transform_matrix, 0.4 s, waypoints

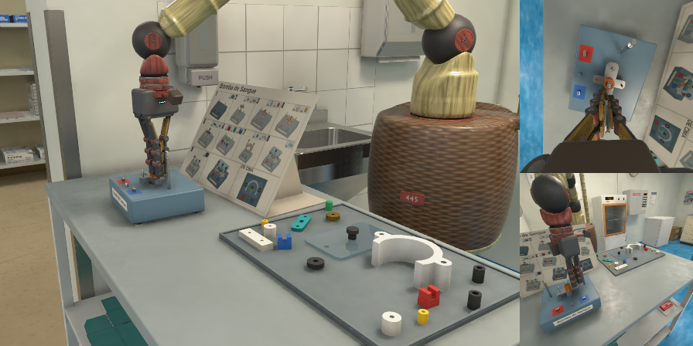R 625 -442 107, 0 0 -100, -99 12 0, 4. Camera 1337 393 401, -76 -58 -28, -61 79 0
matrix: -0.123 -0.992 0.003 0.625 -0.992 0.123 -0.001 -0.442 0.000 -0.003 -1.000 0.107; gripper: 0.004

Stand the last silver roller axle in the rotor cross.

matrix: -0.123 -0.992 0.002 0.625 -0.992 0.123 0.001 -0.441 -0.001 -0.002 -1.000 0.107; gripper: 0.019
